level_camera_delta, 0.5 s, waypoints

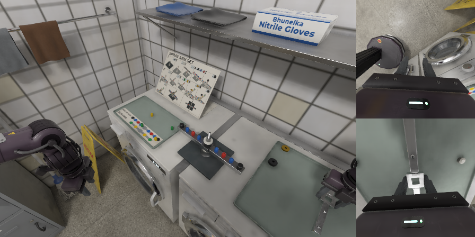R 537 608 222, 0 100 0, 69 0 -73, 42. L -334 599 264, -1 100 0, -7 0 100, 38. Base. Camera 676, 0 69 73, 100 0 0

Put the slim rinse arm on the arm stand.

R395466564500499500490 L500500500 B500500500
